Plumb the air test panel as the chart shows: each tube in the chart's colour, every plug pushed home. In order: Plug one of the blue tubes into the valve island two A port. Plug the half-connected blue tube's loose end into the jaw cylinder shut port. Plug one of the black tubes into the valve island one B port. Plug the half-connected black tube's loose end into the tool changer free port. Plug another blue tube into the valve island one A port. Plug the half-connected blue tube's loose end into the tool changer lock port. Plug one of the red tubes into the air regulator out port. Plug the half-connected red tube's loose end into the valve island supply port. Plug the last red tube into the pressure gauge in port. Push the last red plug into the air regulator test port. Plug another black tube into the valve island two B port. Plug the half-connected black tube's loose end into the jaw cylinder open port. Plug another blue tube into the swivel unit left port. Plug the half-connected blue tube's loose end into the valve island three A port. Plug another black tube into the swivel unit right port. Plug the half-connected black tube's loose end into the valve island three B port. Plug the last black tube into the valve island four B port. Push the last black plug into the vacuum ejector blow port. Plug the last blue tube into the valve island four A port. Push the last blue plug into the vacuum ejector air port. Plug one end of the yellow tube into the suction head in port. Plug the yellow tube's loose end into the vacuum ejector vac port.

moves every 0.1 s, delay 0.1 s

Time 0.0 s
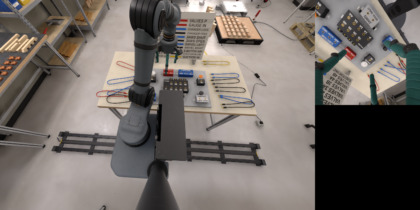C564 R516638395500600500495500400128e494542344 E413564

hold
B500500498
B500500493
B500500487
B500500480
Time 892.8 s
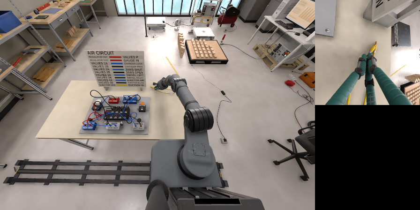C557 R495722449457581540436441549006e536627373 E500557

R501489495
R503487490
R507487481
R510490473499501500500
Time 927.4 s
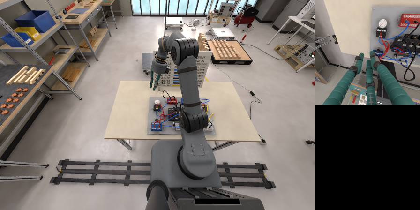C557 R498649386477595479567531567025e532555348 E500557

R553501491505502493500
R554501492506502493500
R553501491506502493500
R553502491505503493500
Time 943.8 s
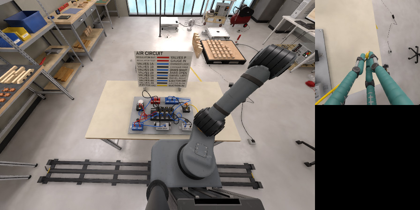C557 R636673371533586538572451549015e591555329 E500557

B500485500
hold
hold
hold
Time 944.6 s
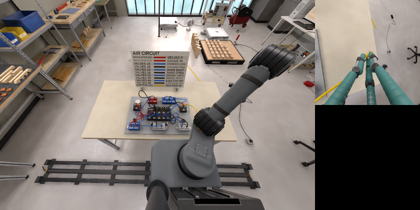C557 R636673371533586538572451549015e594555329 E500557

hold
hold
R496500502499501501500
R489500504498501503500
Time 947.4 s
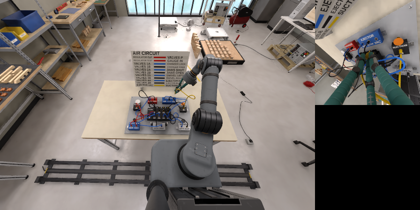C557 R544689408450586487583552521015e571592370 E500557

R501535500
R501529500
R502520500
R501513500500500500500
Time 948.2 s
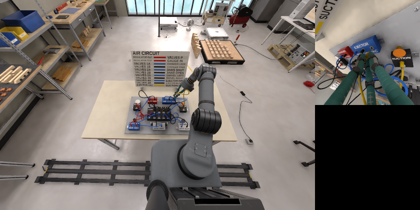C557 R544703408450586488583551521015e571604372 E500557

hold
hold
hold
R500500499
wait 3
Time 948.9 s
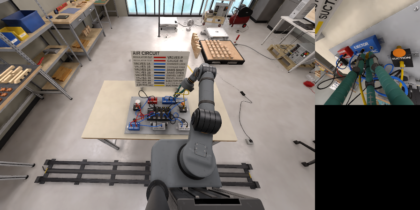C557 R544703408450586488583551521015e571604372 E500557

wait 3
R500500500501500498500
R500500500501500496500
R499501500502500492500
R498502499503500489500
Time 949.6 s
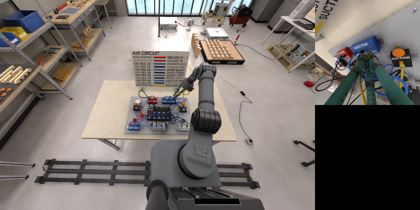C557 R544703408454588489585548522015e570602372 E500557

R498502499503500487500
R499502499503500485500
R498502500503500486500
R498502500503500488500
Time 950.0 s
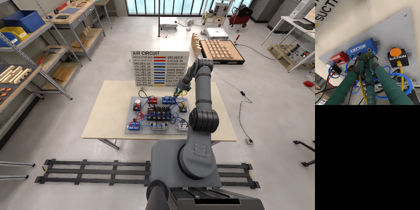C557 R543704408474596495593527524015e559590371 E500557

R499501500502500491500
R499500500501500494500
hold
hold
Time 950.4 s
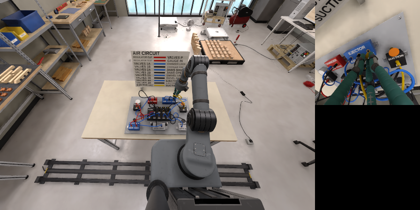C557 R543705408483598497595518524015e554588371 E500557

hold
hold
hold
hold
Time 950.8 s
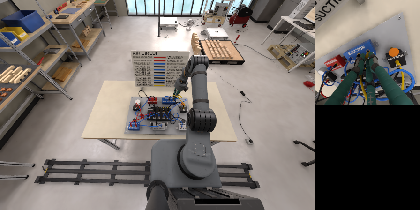C557 R543705408483598497595517524015e554588371 E500557

R501503501498499501500
R502505502496499502500
R502508502496499503500
R501509501497499503500
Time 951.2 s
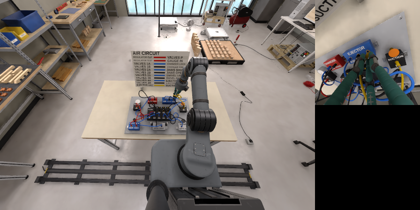C557 R543706408481598493595520524015e555591372 E500557

R500508499498500502500
R499507499
R499508499
R501509500
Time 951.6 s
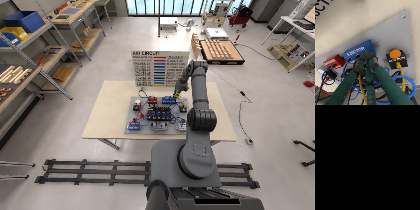C557 R543708409478597490594524524015e556596374 E500557

R502508500
hold
hold
hold
hold
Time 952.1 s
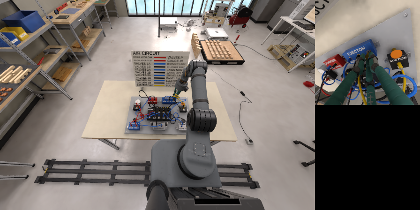C557 R542709409478597490594524524015e557596374 E500557

hold
hold
hold
hold
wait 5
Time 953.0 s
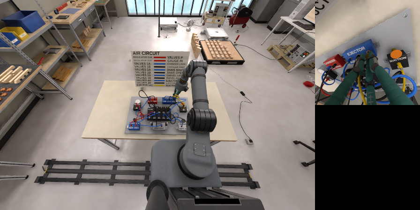C557 R542709409478597490594524524015e557596374 E500557

hold
hold
hold
hold
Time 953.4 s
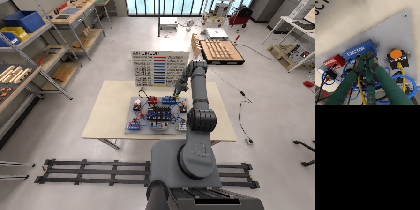C557 R543709409478597490594524524015e557596374 E500557

hold
hold
hold
hold
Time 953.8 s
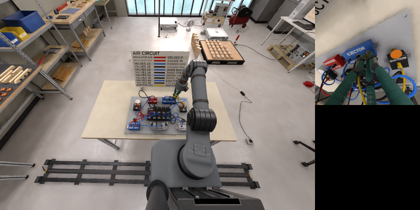C557 R543709409478597490594524524015e557597374 E500557

hold
hold
R503505500
R503503500
R503500500
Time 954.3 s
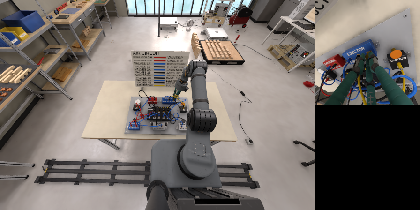C557 R543709409478597490594524524015e557596374 E500557

R502498499
hold
R498500498
R498503499
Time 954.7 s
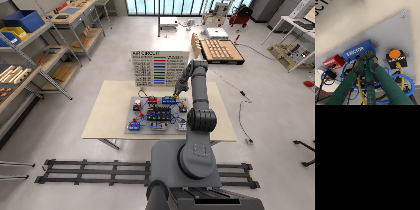C557 R543708408479597490594523524015e556595373 E500557

R499505500
R500505500
R501506500
hold
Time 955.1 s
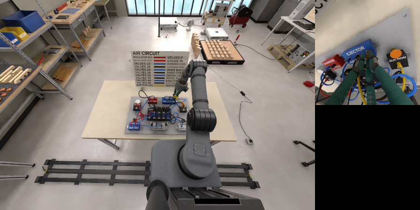C557 R542709408478597490594523524015e556596374 E500557

hold
hold
hold
hold
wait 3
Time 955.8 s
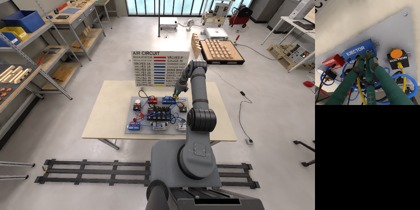C557 R542709408478597490594524524015e556596374 E500557

hold
hold
hold
hold
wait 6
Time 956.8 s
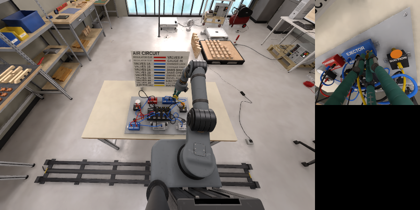C557 R542710408478597490594524524015e556596374 E500557

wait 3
R502502501
R502501501
R502499501501500501500
R502497501502500502500
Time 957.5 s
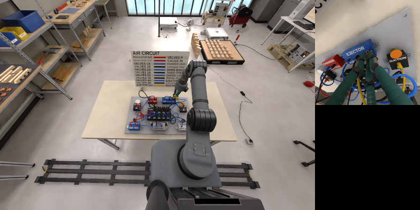C557 R543709408478597490594524524015e556596373 E500557

R501498501501501503500
R500501501501501502500
R501504501
R500504500
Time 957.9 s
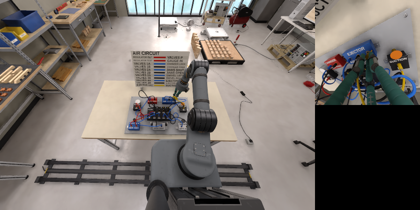C557 R543709408475597492593526524015e558595373 E500557

R500504500
R500505500
hold
hold
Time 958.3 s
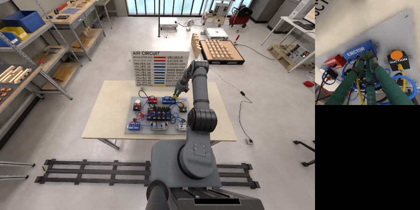C557 R543710409475597493593526524015e558596374 E500557

hold
R501503500
R501502500
R500500500
R500498499
R499498498
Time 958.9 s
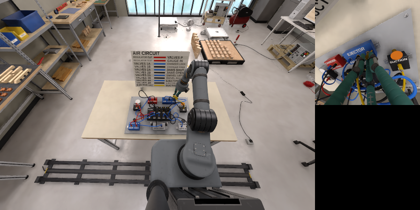C557 R543710408475597492593526524015e558596373 E500557

R498500498
R499502499
R500504500
R500504501
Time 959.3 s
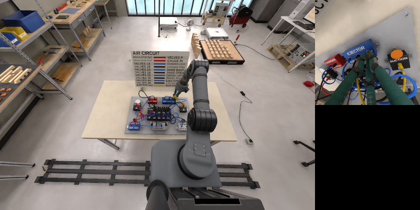C557 R542710407475597492593526524015e558595373 E500557

R500505501
hold
R501505501500500501500
hold
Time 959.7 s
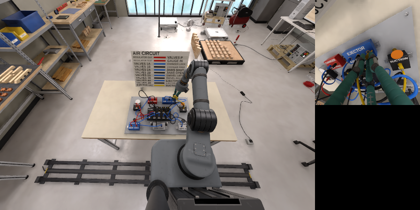C557 R542710408475597492594526524015e558596374 E500557

hold
R500503501
R500502501
R501500501
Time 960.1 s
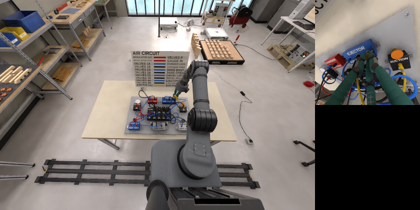C557 R542710408474596492593527524015e558596374 E500557

R501498501501500501500
R501498501
R501500501501500501500
R500503501
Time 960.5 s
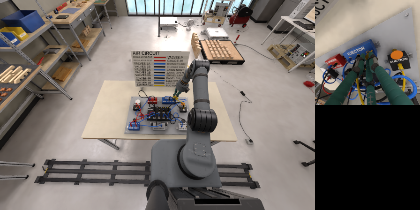C557 R543709408473596493593527524015e559595373 E500557

R500505500
R500505500
R500506500
hold
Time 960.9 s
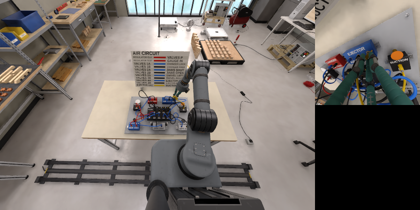C557 R543710408473596494593528524015e559596373 E500557

hold
R500504501
R500503501
R500499501
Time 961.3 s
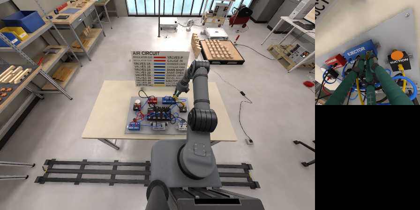C557 R543710408473596493593528524015e559596373 E500557

R500496500
R500493500e504496497
R500491500e504494496
R500493500e501495498
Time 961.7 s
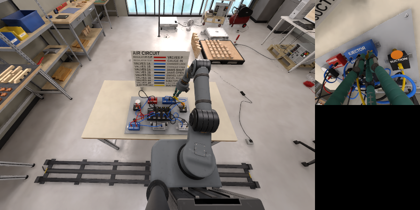C557 R543707408474596494593527524015e560594372 E500557

R499496500
hold
hold
hold
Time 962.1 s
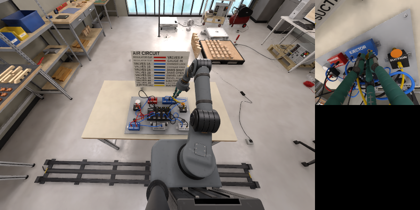C557 R543706408473596494593528525015e560593372 E500557

hold
R500500500499502502500
R498500500498505504500
R498501500498508507500
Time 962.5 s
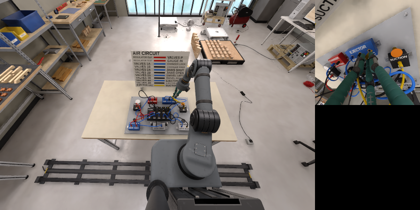C557 R542706408470595493593530521015e561594372 E500557

R496501499497510510500
R496501500496511511500
R495501500496511511500
R496501500498509509500
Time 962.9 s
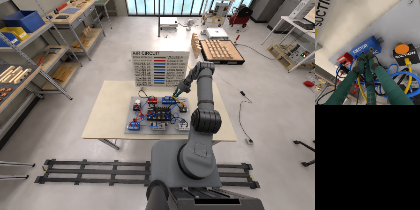C557 R540707408455589494589545504015e567599372 E500557

R498500500499506506500
hold
hold
hold
